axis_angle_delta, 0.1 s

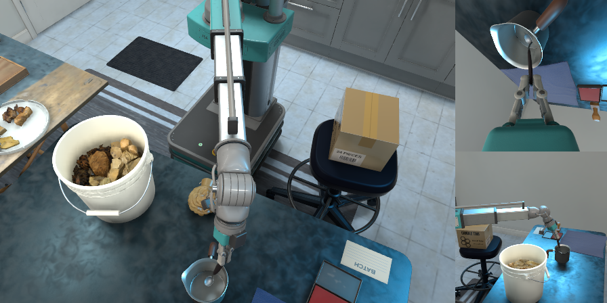R 834 458 149, 43 12 -90, -84 42 -35, 4. Camera 1064 592 925, -52 -29 -80, -50 87 1

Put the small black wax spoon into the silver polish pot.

position: 0.0 0.0 -2.5; rotation: 0.27 -0.96 0.00 0.8; gripper: 0.0
